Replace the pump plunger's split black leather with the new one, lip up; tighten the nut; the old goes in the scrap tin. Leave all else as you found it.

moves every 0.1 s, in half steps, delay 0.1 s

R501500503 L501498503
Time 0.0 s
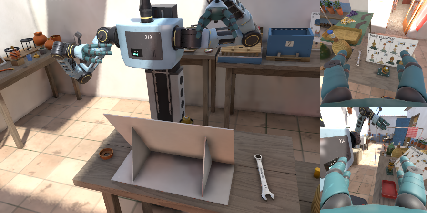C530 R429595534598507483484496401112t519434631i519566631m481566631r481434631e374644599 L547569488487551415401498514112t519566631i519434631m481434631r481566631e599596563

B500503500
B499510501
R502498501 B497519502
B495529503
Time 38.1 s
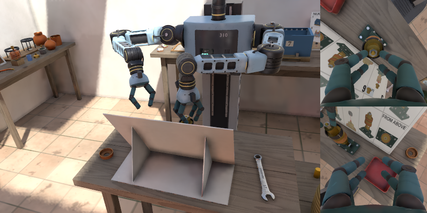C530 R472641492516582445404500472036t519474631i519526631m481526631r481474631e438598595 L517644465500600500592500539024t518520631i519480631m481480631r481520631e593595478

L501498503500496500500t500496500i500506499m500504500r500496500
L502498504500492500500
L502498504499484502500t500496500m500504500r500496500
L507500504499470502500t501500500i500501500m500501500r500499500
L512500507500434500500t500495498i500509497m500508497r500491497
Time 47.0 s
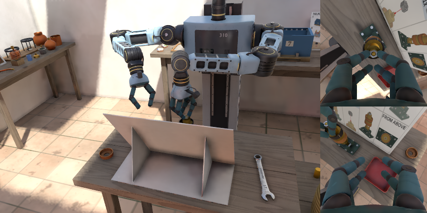C530 R472642492516582445404500472036t519474631i519526631m481526631r481474631e438598595 L512644473500600500428500431013t518514631i519485631m481491629r481508629e588598480

L495500478500344500500i500506498m500499500r500501500e483508509
L499500478500344500500t501496499i500505498e489512507
L505500477500344500500e495508504
L511500478500346500500
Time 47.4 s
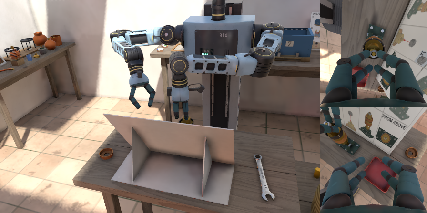C530 R472641492516582445404500472036t519474631i519526631m481526631r481474631e438598595 L511644469500600500505500400013t518515631i519485631m481491629r481509629e586599481

L514500480500346500500
L518500483500352500500i500506498
L515500490500392500500t500495499
L510500495500438500500
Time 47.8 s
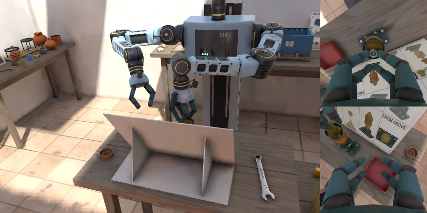C530 R472642492516582445404500472036t519474631i519526631m481526631r481474631e438598595 L512644466500600500577500436013t519514631i519485631m481491629r481509629e587600481

hold
hold
Lt500497499i500504499m500498501r500502501
Lt500498499i500503499m500497501r500503501
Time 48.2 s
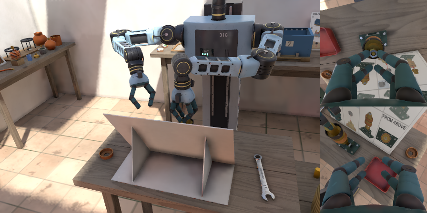C530 R472641492516582445404500472036t519474631i519526631m481526631r481474631e438598595 L513644465500600500587500451013t519514631i519485631m481490629r481509629e587600481

Li500502500m500498501r500502501
L501500503499510502500t500499500i500501500m500501500r500499500
L500500504499526502500t500501500i500499500m500501499r500499499
L494500510500564500500t500503500i500497499m500498499r500502499
L491498515500604500500t500505500i500495500m500495500r500505500
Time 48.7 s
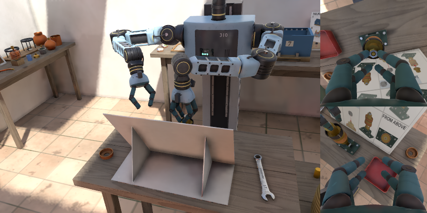C530 R472641492516582445404500472036t519474631i519526631m481526631r481474631e438598595 L513644465500600500583500444016t519515631i519483631m481490629r481510629e587600481

L490498520500634500500i500496500
L491498523499648502500t500503500i500499500m500495501r500505501
L497498524499654502500m500496501r500505501
L502498524499654502500m500496501r500505501
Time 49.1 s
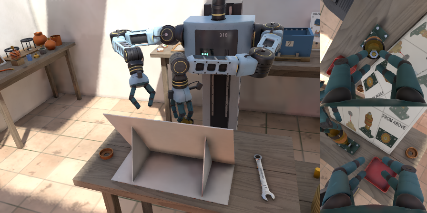C530 R472641492516582445404500472036t519474631i519526631m481526631r481474631e438598595 L511644468500600500527500404024t519520631i519480631m481484630r481515630e586599481

L506498525500656500500m500497501
L511498525500656500500r500502501
L517500522500656500500m500498501
L521500520500656500500
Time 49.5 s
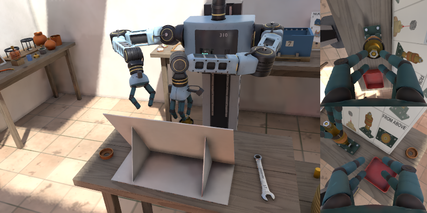C530 R472641492516582445404500472036t519474631i519526631m481526631r481474631e438598595 L511644472500600500445500417024t519520631i519480631m481481631r481519631e587598481

L525498513500656500500
L527498509500656500500
L527498505500656500500
L526498499500656500500
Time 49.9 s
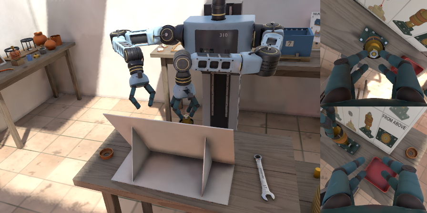C530 R472641492516582445404500472036t519474631i519526631m481526631r481474631e438598595 L515644474500600500401500487024t519520631i519480631m481480631r481520631e590597479

L525498494502656501500
L523500488502656501500
L521500485500656500500
L518500483500656500500
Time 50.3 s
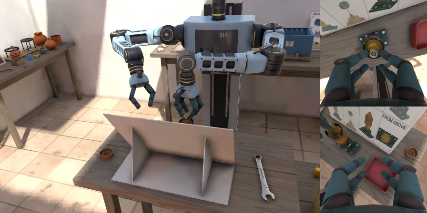C530 R472641492516582445404500472036t519474631i519526631m481526631r481474631e438598595 L518644473500600500425500567024t519520631i519480631m481480631r481520631e594597478

L512500479500656500500
L507498476500656500500
L503498476500656500500
L497498477500656500500
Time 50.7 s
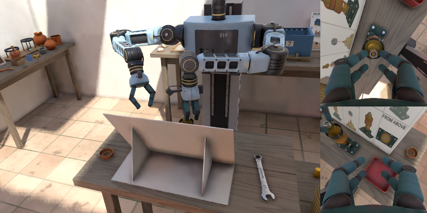C530 R472641492516582445404500472036t519474631i519526631m481526631r481474631e438598595 L520644469500600500502500600024t519520631i519480631m481480631r481520631e596596477

L493498481500656500500
L490498482499648502500
L491500488499608502500
L494500494500562500500
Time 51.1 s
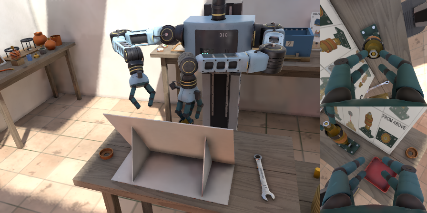C530 R472642492516582445404500472036t519474631i519526631m481526631r481474631e438598595 L518644466500600500575500566024t519520631i519480631m481480631r481520631e594595478

L499500497500526500500
L502498501
hold
hold
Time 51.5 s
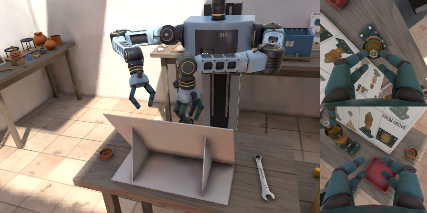C530 R472641492516582445404500472036t519474631i519526631m481526631r481474631e438598595 L518644465500600500586500552024t519520631i519480631m481480631r481520631e593594478

L503498502500496500500t500495500i500505500m500505500r500495500
L503500502500492500500
L505500503500484500500t500495500m500505500
L507500504500470500500t500497499i500505499m500505499r500495499
L511498509500434500500t500492497i500513495m500513495r500487495e508510498
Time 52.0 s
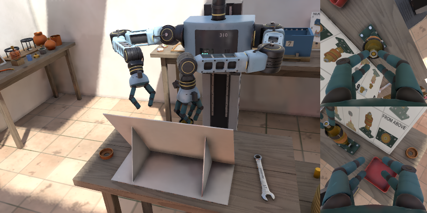C530 R472641492516582445404500472036t519474631i519526631m481526631r481474631e438598595 L518644466500600500584500555016t519516631i519484631m481484631r481515631e593594478

L515498514500396500500t500487494i500520491m500519491r500481491
L514498520500368500500t500490496i500516493m500513494r500487494
L512498523500354500500i500515494m500506497r500494497
L508498526500348500500t500492497i500513495m500504498r500496498
